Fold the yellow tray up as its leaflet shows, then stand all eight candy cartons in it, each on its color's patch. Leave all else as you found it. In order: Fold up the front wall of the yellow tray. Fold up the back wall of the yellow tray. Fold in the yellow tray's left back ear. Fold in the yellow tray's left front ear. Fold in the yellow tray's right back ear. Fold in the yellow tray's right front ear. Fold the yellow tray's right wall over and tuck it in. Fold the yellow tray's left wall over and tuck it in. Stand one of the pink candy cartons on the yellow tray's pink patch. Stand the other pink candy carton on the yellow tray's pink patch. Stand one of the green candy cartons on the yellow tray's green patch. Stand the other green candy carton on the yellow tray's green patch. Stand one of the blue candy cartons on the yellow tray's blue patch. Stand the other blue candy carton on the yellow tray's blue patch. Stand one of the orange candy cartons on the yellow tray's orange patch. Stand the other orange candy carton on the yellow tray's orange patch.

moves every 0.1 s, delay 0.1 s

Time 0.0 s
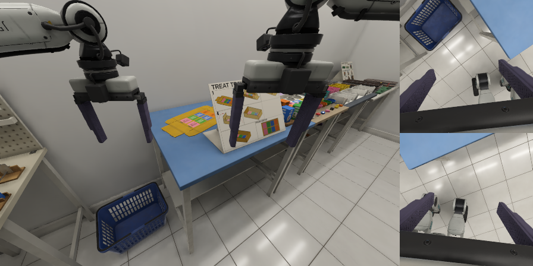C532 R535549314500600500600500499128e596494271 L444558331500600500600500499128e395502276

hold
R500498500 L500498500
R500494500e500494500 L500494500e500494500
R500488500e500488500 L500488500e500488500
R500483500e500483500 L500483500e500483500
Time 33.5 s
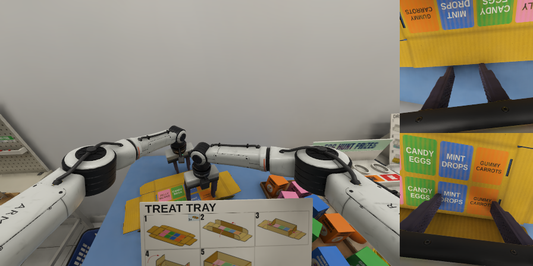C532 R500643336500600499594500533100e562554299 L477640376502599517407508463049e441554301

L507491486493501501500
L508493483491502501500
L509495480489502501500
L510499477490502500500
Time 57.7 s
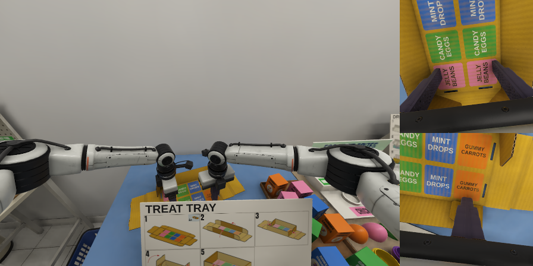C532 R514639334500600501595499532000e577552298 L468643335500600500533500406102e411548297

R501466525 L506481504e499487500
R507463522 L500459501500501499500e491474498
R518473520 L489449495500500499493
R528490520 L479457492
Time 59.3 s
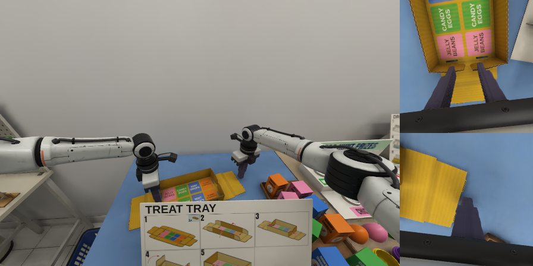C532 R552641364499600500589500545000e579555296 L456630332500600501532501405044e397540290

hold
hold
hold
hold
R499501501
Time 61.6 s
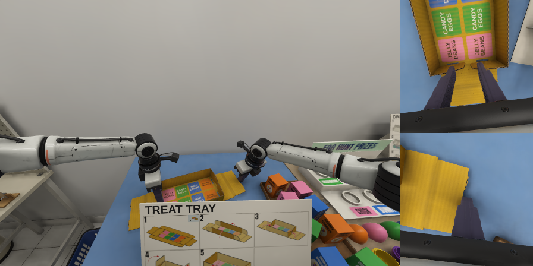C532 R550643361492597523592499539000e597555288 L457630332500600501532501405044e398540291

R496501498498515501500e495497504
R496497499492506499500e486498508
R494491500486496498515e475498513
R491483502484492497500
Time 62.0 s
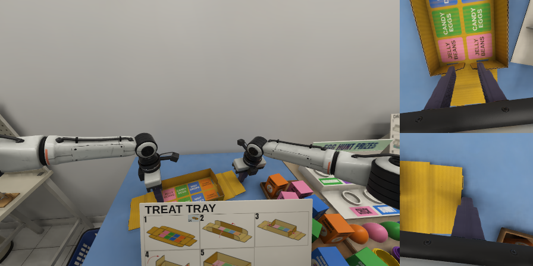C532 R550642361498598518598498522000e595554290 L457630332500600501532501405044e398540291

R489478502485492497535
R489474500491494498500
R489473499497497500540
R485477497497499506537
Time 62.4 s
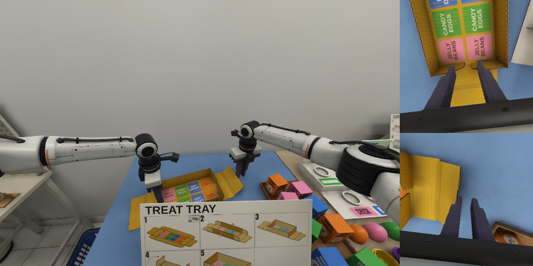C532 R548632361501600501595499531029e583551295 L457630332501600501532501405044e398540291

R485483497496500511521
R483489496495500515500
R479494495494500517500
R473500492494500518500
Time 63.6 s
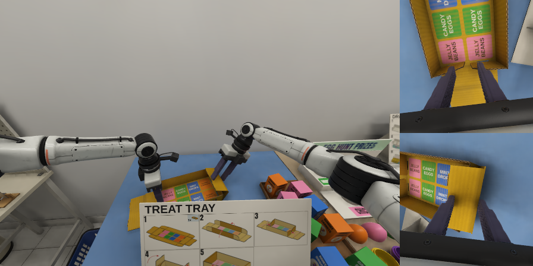C532 R518629351458590488585544528043e582557295 L457630333500600501532501405044e398540292

R493516499505500484493 L494513496
R503515502505500483500
R505517503505500483500 L494514495
R509516504506500483500
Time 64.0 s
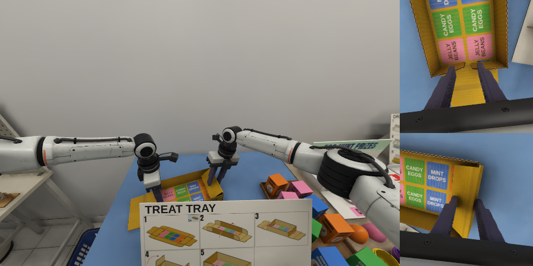C532 R514634350477597493592524531037e575555297 L457630332501600502532502405044e397540291

R511511505506500484500e485490504
R508506504504500489500e489493503 L495513496
R504503503e494498502
hold
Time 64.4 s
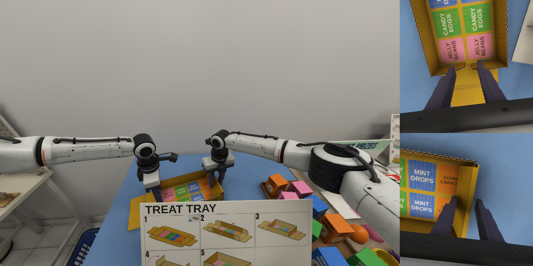C532 R517638351498600500595502532036e569552299 L457630332501600502531502405043e397539291

R502502502500500499471
hold
hold
R501501502
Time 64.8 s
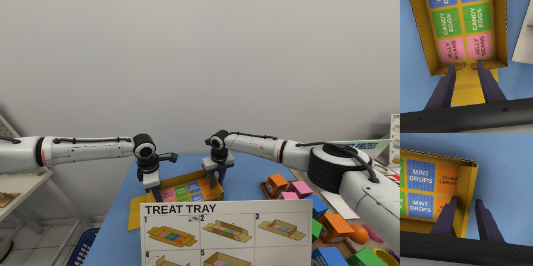C532 R517639351499600500595501532026e569552299 L456630332501600502531502405043e397540291

hold
hold
R500501502
R501504502500500500497
R501508502
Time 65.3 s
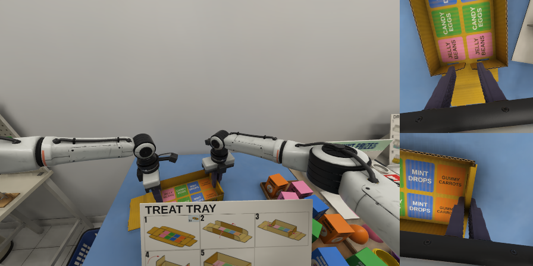C532 R518639351499600501595500531009e568552299 L456630332501600502531502405043e397539291

R501512502
R501517502
R501521502
R501524501499500500505
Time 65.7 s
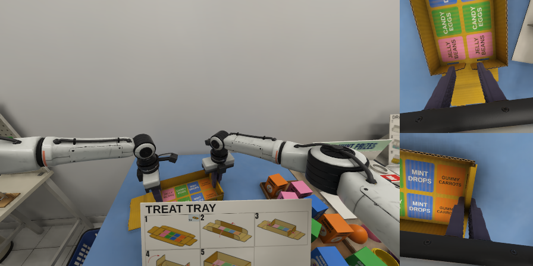C532 R518640352499600501595500531009e568553299 L456630333501600502532502405043e397540291

R501524500499500500500
R501524500
hold
hold
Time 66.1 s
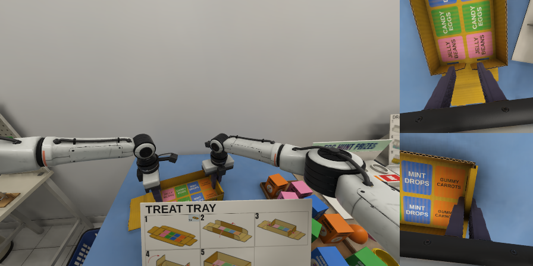C532 R518643352499600502595501532010e568555299 L456630332501600502532502405044e397540291

hold
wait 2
R500508500498500500514
R500502502498500500513
R500493502499499499500
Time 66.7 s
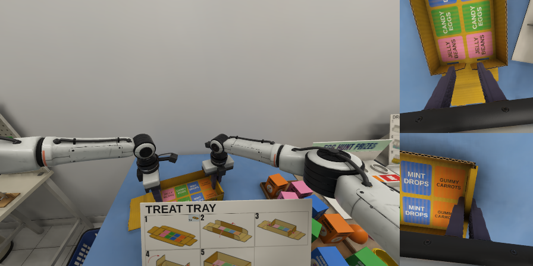C532 R518643352499600501595501532009e567555299 L456630332500600502532502405044e397540291

R500485501
R500488501
R500497500
hold
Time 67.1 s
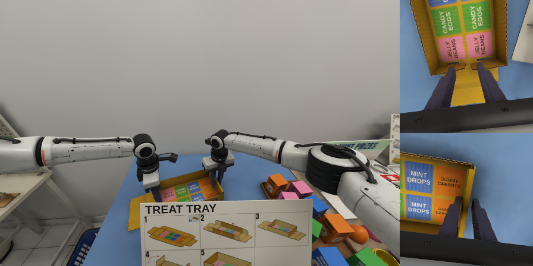C532 R518639352500600501595500532022e568553299 L456630332500600502532501405043e397539291

R500501501500500500485
hold
R501501502 L498513497
hold
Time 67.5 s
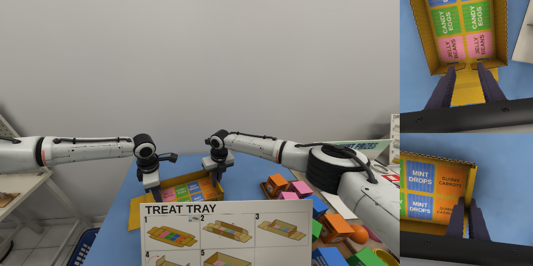C532 R518639352499600501595500532009e568553299 L456630332500600501532501405044e397540291

R501502502500499499497
R501505502
R501510501
R501514501
R501519501
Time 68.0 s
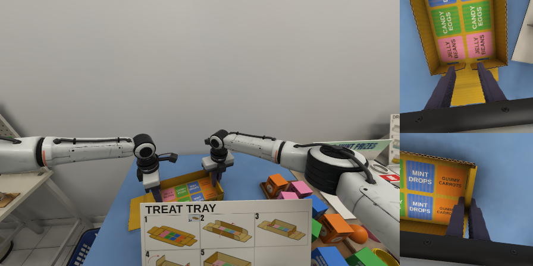C532 R518639352500600501595500533009e568553299 L456630332501600502532502405044e397540291

R501523501
R501526501499500500504
R502528501
R502529501
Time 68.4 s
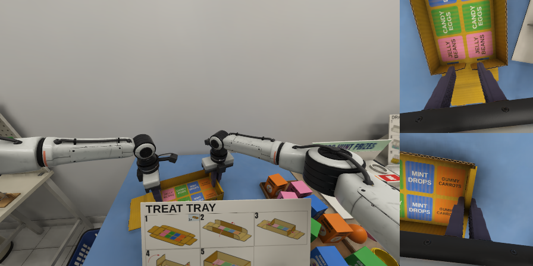C532 R517640353499600501595500532010e567554300 L456630333501600502532502405044e397540292

R502525500
hold
R502518499499499499500
hold
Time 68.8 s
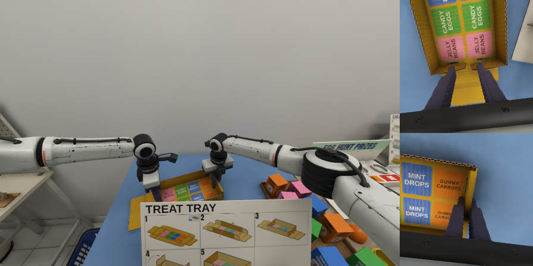C532 R517643353499600502595500532010e566556299 L456630332501600502532502405043e397540291

hold
hold
L499495497
L496481497498497500460
L484481496499482500460e486488490
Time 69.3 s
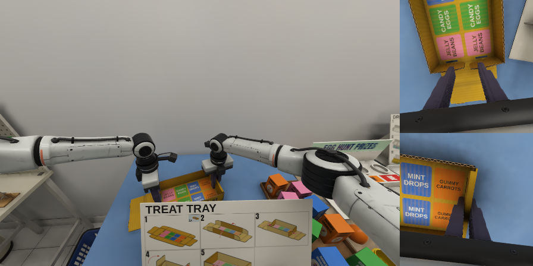C532 R518643353499600502595500533010e567556298 L456628331500600500532500405046e397539290

L471492490499465500460e477492483
L466501489499458500466e473498479
L467505490499457500500e477499480
Re497504500 L469509490499457500500
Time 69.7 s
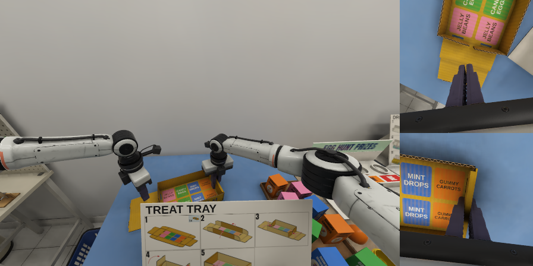C532 R518644353499600502594500533009e567556298 L443625327500600500575500433003e388536284

L470513491499458500500
L468522491499460500500
L466531490499464501500
L472532492500470501500
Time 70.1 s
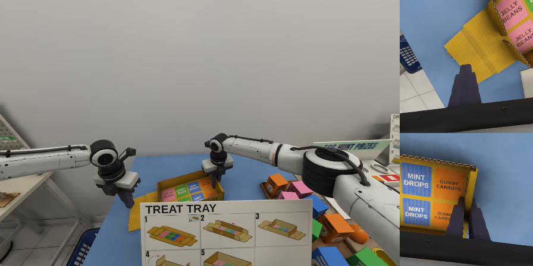C532 R518643353499600502594500533009e567555299 L429631322501600500599499490000e379538275

L480529495500476500500
L489518498500487500500
hold
hold
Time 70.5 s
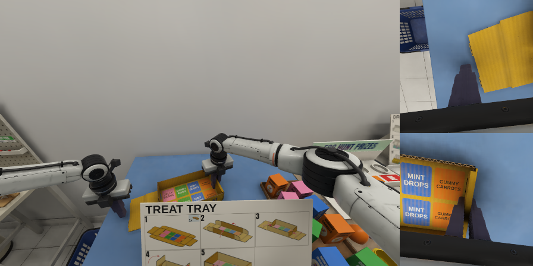C532 R518643353499600502594500533009e567555299 L422641320500600500598500518000e375543270

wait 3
L501501501
hold
hold
L500501501
hold
hold
L501507501499499500500
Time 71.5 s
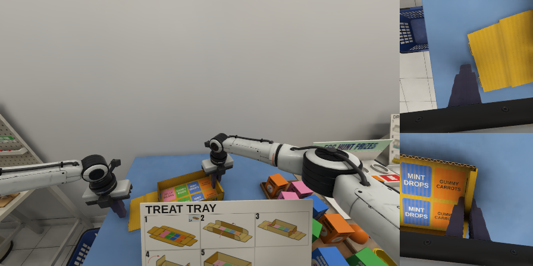C532 R518643353499600502594500533009e567555299 L422641319500600500598500518000e375543270

R502515498 L503512502499498500500
L505510502
L506505503
L507502504
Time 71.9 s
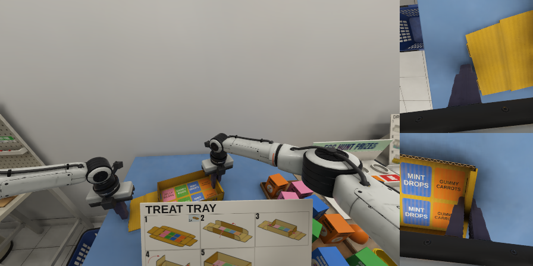C532 R518643353499600502594500533009e567555299 L423644319500600499598500520000e376544272

L508502505501500500500
L505501504507500501500e499495499
L505500504513500502500e493496491
L504500504516501502500e491499488
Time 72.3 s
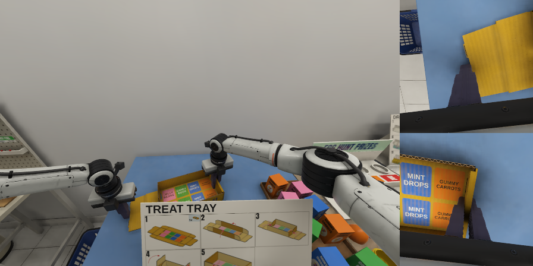C532 R518643353500600502595500533009e567555299 L425644320497600506598501520000e377543273

Re498508499 L505499504515500502500e492502489
L506500503509493501500
L506500502503486499500
L506501501500483498500
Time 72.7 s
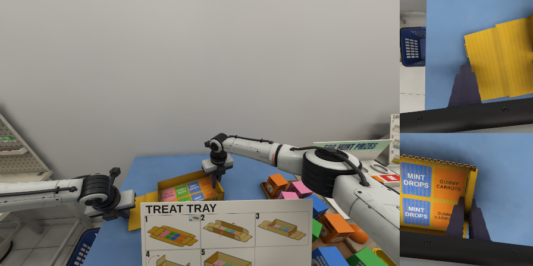C532 R518643353500600502594500533009e567555299 L425643320492597523596502528000e374544269

L505500501499484498500
L505496502494494496500
L506490503489504493515
L507483504486508492500
